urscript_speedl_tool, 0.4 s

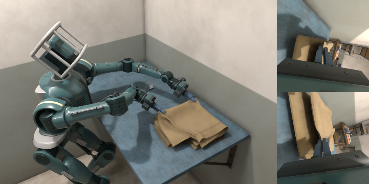R 94 815 1008, 79 44 -42, 24 -86 -45, 5. L 280 818 1107, 68 48 -55, 24 -86 -45, 6. Base. Camera 917, -3 56 83, 100 5 0

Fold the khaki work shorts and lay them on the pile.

speedl(in_tool([0.002, 0.068, -0.002, 0.37, 0.03, 0.19]), a=5) # right
rq_move(255) # right
speedl(in_tool([0.006, 0.063, -0.011, 0.41, 0.03, 0.12]), a=5) # left
rq_move(255) # left
set_base([0.000, 0.000, 0.000])
